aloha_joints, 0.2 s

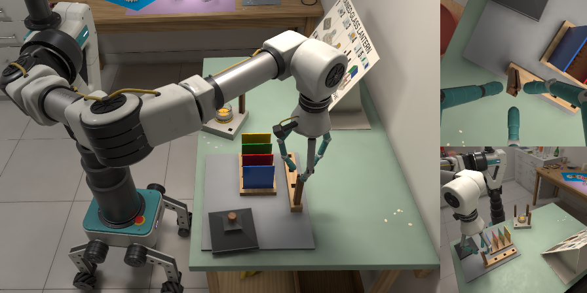R joints 113 39 -103 85 105 -91 -52, 671 -248 1015, 0 0 -100, -11 99 0, 31, tips 0 -22 200, 18 11 199, -19 11 200. Torso joints 309. Base. Camera 580 -836 1705, -12 68 -72, 99 12 -4
[1.979, 0.684, -1.802, 1.482, 1.826, -1.580, -0.913, 0.17, 0.000, -0.022, 0.200, 0.018, 0.011, 0.199, -0.019, 0.011, 0.200, 0.309, 0.000, 0.000, 0.000]

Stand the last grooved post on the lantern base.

[1.971, 0.689, -1.804, 1.491, 1.820, -1.571, -0.910, 0.17, 0.000, -0.022, 0.200, 0.018, 0.011, 0.199, -0.019, 0.011, 0.200, 0.309, 0.000, 0.000, 0.000]
